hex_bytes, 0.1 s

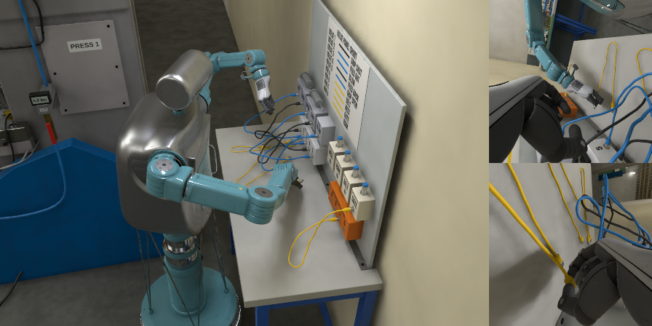R 188 1200 1421, 59 79 19, -31 0 95, 1, tips 17 35 106, 21 58 108, 6 44 67. L 94 978 1607, 50 87 -6, 12 0 99, 12, tips 17 -28 106, 17 -66 108, 7 -44 74. Base. Camera 1245, -1 61 79, 100 2 0

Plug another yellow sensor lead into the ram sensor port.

7FB7FE7FD800800800FE78008008008008008008008007F3800800800800800800DFE800800800800800800800800800800800800
